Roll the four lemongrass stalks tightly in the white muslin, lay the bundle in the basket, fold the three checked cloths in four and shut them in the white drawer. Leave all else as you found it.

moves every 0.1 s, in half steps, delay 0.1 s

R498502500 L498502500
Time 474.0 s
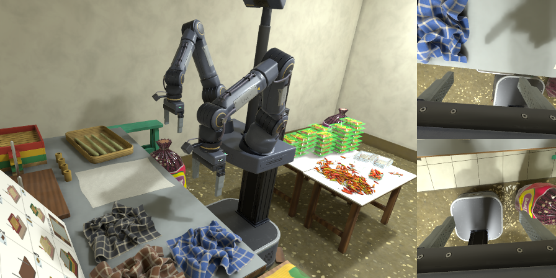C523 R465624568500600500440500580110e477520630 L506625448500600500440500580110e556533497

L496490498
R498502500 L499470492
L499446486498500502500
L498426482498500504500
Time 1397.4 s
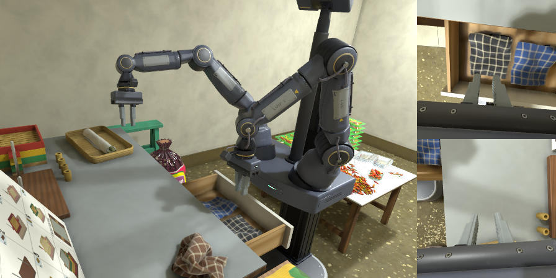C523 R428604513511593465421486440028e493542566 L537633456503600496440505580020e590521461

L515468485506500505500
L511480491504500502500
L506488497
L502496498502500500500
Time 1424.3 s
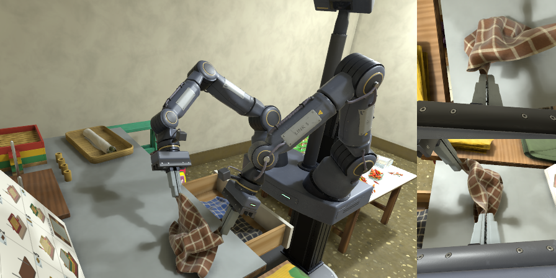C523 R485621427525573436421477443002e496554533 L518633405463590477466510593002e596527434

R488486525496498504500 L496478502495534489500
R488488525494498503500 L498480502497534490500
R488488525493498505500 L496480504497534490500
R486486525493496505500 L494478503495532489500
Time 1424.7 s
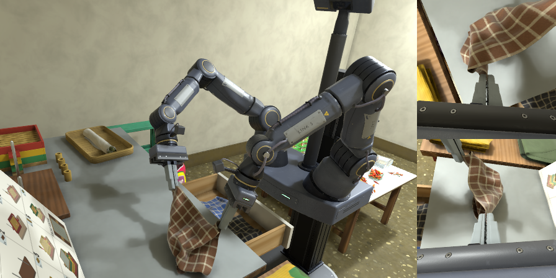C523 R482619432524571434422474443002e496553539 L517629405465592482487514598002e600528429

R484484525493498505500 L490476501493532491500
R480482526493498505500 L484472501490534495500
R480478526493498505500 L480470500488532501500
R476476526493500505500 L474466502486532503500
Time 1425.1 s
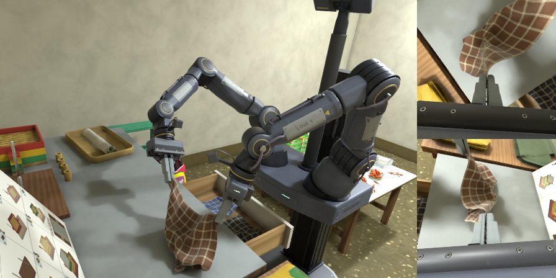C523 R478616437523569431425467443002e496552545 L514623405466593486515520597002e601530426

R476476526493500505500 L472466501486532505500
R474476526493500507500 L472466501484532505500
R471476527493498507500 L474466502486532505500
R474476526493498507500 L474464504486532503500
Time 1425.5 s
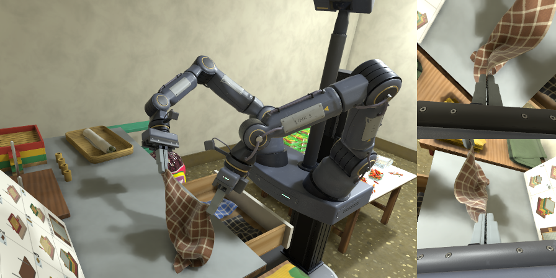C523 R472611443520566428427461444002e496551551 L508616405460590484535531588002e602530425

R474476526493500505500 L474466502486532503500
R474476526493500505500 L472464501486532505500
R470472523491500507500 L470462499486532505500
R464466521491500509500 L466456497484528505500
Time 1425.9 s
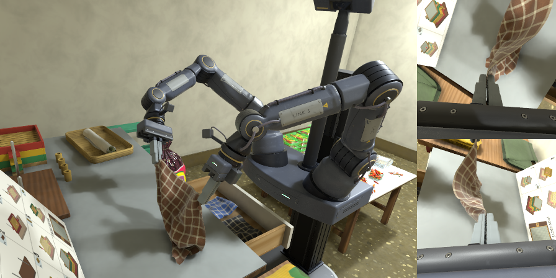C523 R466606448517564425429456446002e497551556 L502609405455588485554540574002e602531424

R458456516491500509500 L458450496483522508500
R449448513491500511500 L452442494485518511500
R445444509491500511500 L449438489485516511500
R443440507491500513500 L447436487485514513500
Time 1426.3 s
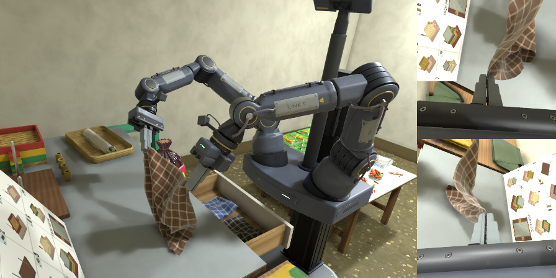C523 R456597451513560421432447449002e497552559 L493599404448584483562551560002e600532424

R443440505491500513500 L447436489485514513500
R444440499491500511500 L449436485485510513500
R447440491491500511500 L450438479487506511500
R449442483493500509500 L452442477491504509500
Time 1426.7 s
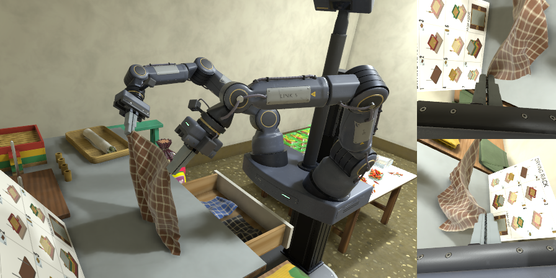C523 R443585451508556417437439452002e495554556 L481586401439577479562562548002e595534424

R456448480493500507500 L458448476493502507500
R465460483495500506500 L468458481495500508500
R479472490497502506500 L479472488
R490482495 L492484495
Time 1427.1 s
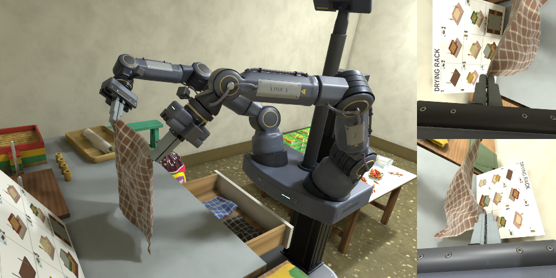C523 R434576448506553415440434455002e493557546 L473576397436573477560567545002e589537424

L500494498
hold
hold
hold
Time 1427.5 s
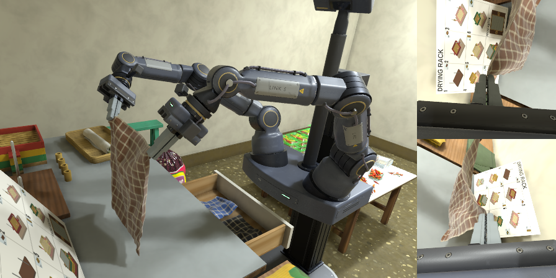C523 R433574447505553415441433455002e493558544 L472575396435573477559567545002e587538425

hold
hold
hold
hold
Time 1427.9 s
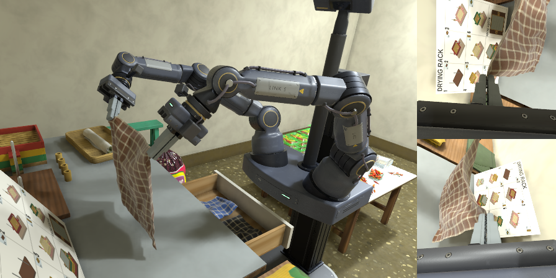C523 R433574447505553415441433455002e493558544 L472575396435573477559567545002e587538425

hold
hold
hold
hold
